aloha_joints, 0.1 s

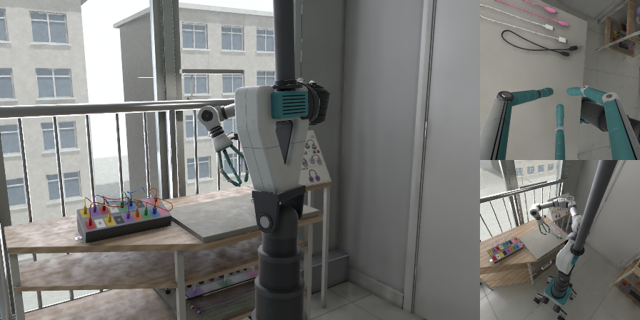R joints 103 53 -114 94 -78 99 76, 415 -306 153, -42 -17 -89, -74 63 23, 30, tips 0 -22 199, 18 11 200, -18 11 200. Torso joints 345. Base. Camera -628 870 533, 65 -74 -18, -75 -66 -1
[1.792, 0.927, -1.998, 1.638, -1.357, 1.736, 1.325, 0.17, 0.000, -0.022, 0.199, 0.018, 0.011, 0.200, -0.018, 0.011, 0.200, 0.345, 0.000, 0.000, 0.000]

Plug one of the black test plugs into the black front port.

[1.756, 1.034, -2.043, 1.635, -1.365, 1.775, 1.316, 0.17, 0.000, -0.022, 0.199, 0.018, 0.011, 0.200, -0.018, 0.011, 0.200, 0.345, 0.000, 0.000, 0.000]
